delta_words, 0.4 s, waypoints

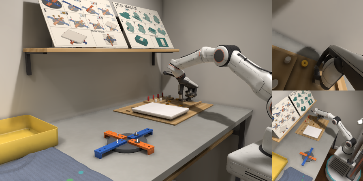R 349 352 1521, 0 100 0, 82 0 57, 3, tips 25 48 155, 26 83 157, 9 61 96, -14 57 86, -30 57 78. Base. Camera 358, 0 18 98, 100 0 0

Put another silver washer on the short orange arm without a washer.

R up 14 close 3t500504499i501496499m500502496r499503496l500501496 B500500500
